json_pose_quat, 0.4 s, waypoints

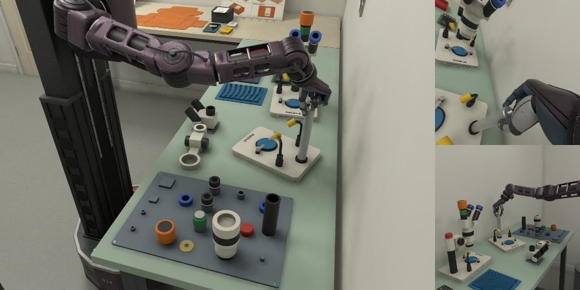R 682 -73 186, 1 0 -100, 70 71 1, 11, tips 8 21 104, 14 52 105, 5 37 59, -8 34 53, -18 34 48. Base. Camera 672 -918 651, -23 78 -59, 96 28 0
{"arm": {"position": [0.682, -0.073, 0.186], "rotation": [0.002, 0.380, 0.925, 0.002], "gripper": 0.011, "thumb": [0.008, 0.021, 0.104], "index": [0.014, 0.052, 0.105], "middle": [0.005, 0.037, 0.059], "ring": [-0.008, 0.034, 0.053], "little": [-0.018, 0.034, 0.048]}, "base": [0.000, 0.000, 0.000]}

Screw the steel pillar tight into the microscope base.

{"arm": {"position": [0.683, -0.076, 0.186], "rotation": [0.002, 0.385, 0.923, -0.003], "gripper": 0.018, "thumb": [0.013, 0.018, 0.104], "index": [0.012, 0.059, 0.106], "ring": [-0.008, 0.034, 0.052]}}
